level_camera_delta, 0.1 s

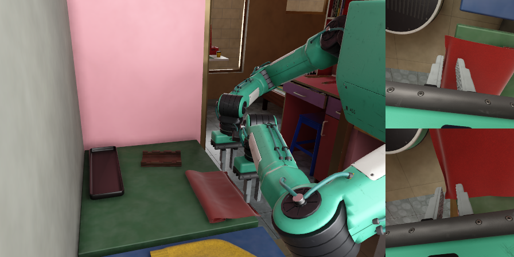R 128 487 909, 0 100 -1, -96 -1 -27, 22. L 179 489 732, 0 100 -1, -96 -1 -27, 22. Base. Camera 1287, 1 37 93, 100 -2 0

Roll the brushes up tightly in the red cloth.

R484488491 L482489500 B500500500
